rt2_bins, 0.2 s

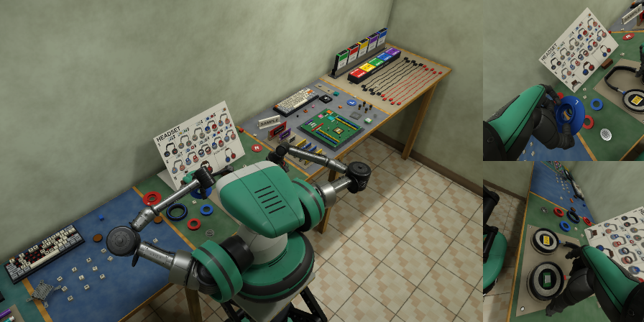R 359 -305 68, 0 1 -100, 50 87 1, 72, tips 15 -12 123, 15 106 124, 6 43 74, -10 40 66, -21 40 59. L 373 10 262, 5 -2 -100, -97 26 -5, 26, tips 16 -19 107, 16 -75 108, 6 -45 63, -10 -43 56, -22 -42 51. Base. Camera -499 591 1426, 53 -49 -70, -68 -73 0

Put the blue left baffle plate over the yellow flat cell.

0 128 128 128 128 128 128 65 128 128 128 128 128 128 128 128 128 128 128 128 128 128 128 126 90 128 128 126 128 228 128 128 128 128 128 128 128 128 128 128 128 128 128 128 128 128 128 128
